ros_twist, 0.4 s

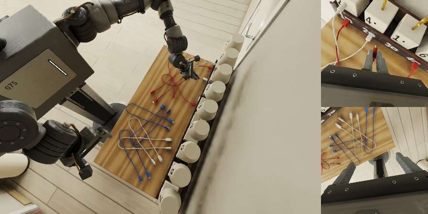R 456 -32 1210, 0 0 -100, 0 -100 0, 110. L 481 599 934, 51 38 -77, 59 -81 -1, 11. Camera 668 110 1728, -26 23 -94, 74 67 -4

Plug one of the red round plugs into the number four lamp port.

right_twist: {linear: {x: 0.000, y: 0.000, z: 0.000}, angular: {x: 0.00, y: 0.00, z: 0.00}}
right_gripper: {position: 0.110}
left_twist: {linear: {x: 0.048, y: 0.105, z: -0.001}, angular: {x: 0.00, y: -0.01, z: -0.70}}
left_gripper: {position: 0.000}
